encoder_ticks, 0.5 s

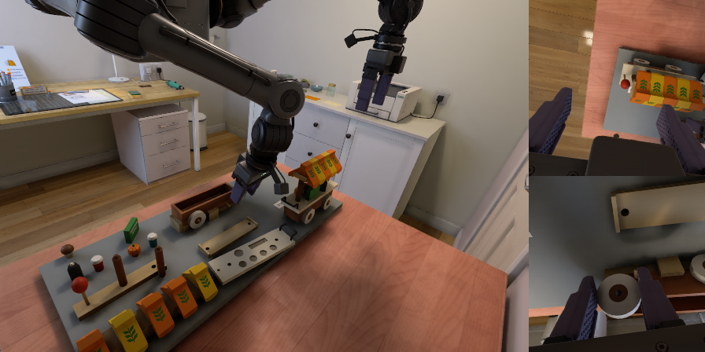R joints 85 7 -112 69 -75 24 -30, 447 -43 93, -38 4 -93, 2 -100 -6, 43. L joints 120 22 -129 72 -73 34 135, 604 237 331, 0 0 -100, 0 -100 0, 94. Torso joints 625. Base. Camera 839 -454 486, -54 67 -51, 74 66 9
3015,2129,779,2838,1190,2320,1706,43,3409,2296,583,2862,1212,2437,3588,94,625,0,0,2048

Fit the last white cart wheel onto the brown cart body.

3031,2065,655,2710,1174,2508,1664,33,3409,2296,583,2862,1211,2438,3587,94,624,0,0,2048
